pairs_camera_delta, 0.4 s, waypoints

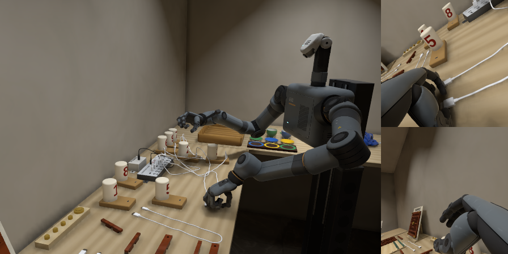R -12 1 1328, -19 59 -79, -81 -55 -22, 34, tips 17 21 123, 26 72 125, 6 72 125, -13 40 67. L 107 320 1136, -2 96 27, 100 0 7, 14, tips 17 -25 108, 26 -67 109, 6 -44 75, -13 -41 67. Base. Camera 607, 3 -96 -26

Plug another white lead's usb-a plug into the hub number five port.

R: position x=-1 y=+0 z=+0 grip=-1 thumb thumb_x=+0 thumb_y=+1 thumb_z=+0 index index_x=+0 index_y=+0 index_z=+0 middle middle_x=+0 middle_y=-1 middle_z=+0 ring ring_x=+0 ring_y=+0 ring_z=+0 | L: position x=+0 y=+6 z=+2 rotation rx=+0.0 ry=+0.0 rz=+0.1 grip=-1 thumb thumb_x=+0 thumb_y=+0 thumb_z=+0 index index_x=+0 index_y=-1 index_z=+0 middle middle_x=+0 middle_y=+0 middle_z=+0 ring ring_x=+0 ring_y=+0 ring_z=-2 | base forward=+0 left=+0 turn_left=+0.0
